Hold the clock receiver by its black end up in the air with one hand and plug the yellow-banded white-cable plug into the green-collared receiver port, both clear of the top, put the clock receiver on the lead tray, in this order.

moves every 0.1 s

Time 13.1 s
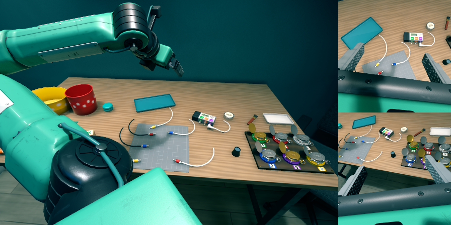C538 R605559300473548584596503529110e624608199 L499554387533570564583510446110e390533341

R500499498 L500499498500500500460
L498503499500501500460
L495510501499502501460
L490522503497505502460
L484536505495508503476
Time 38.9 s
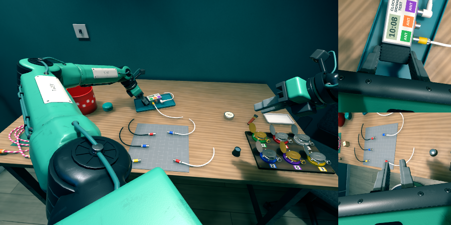C538 R566569348453574549588543520018e610583248 L468635454544587521544499410051e407553363

L500500499
L500499499
hold
hold
L500499499500500500512
hold
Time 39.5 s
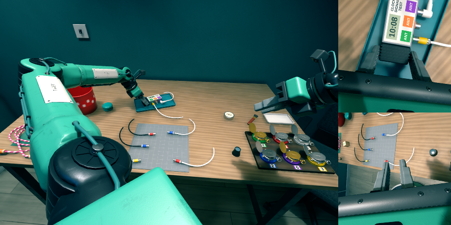C538 R566569348453574549588543519018e610583248 L468636454544587521544499410063e407553363

hold
hold
L500497498
L499494498
L498490498
L496484497
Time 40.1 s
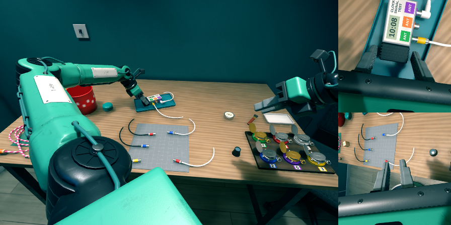C538 R566569348453574549588543519018e610583248 L468633454544587521544499410063e406552362

L493476495
L490467493e488496489
L487462492e486495486
L485462491e487493486
L486468493e490496489
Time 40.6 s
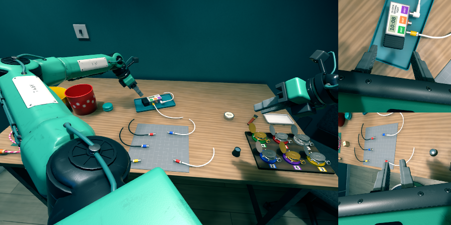C538 R566569349453574549588543520018e610583248 L461615451544587521544500410063e399549355

L491477495
L496487497500500500500
L498495498
L499498498
hold
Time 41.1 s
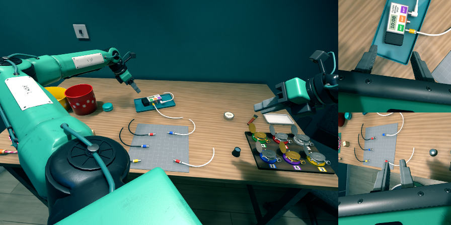C538 R566569349453574549588543519018e610583248 L459611450544587521544500410063e397548353

hold
hold
hold
hold
hold
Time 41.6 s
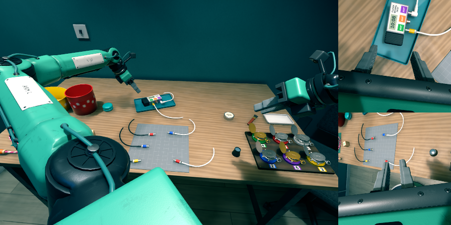C538 R566569349453574549588543520018e610583248 L459611450544587521544500410063e397548353

done
